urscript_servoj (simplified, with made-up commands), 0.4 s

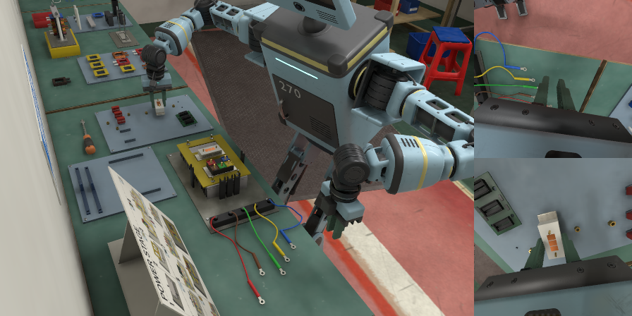R joints 108 98 -105 111 83 -72 -51, 323 -548 41, -1 -1 -100, 90 -43 -1, 33. L joints 126 78 -105 120 -90 86 23, 403 390 143, 1 0 -100, 32 95 0, 17. Torso joints 433. Base. Camera 1075 756 911, -54 -59 -61, -76 65 3
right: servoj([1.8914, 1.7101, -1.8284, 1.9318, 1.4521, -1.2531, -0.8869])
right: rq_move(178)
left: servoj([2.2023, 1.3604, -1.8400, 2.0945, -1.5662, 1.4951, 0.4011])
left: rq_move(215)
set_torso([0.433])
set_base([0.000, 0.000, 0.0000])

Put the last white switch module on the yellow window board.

right: servoj([1.9049, 1.6684, -1.7206, 2.1231, 1.4583, -1.3844, -0.4029])
right: rq_move(255)
left: servoj([2.2020, 1.3601, -1.8404, 2.0936, -1.5662, 1.4945, 0.4004])
set_base([0.000, 0.000, -0.0001])
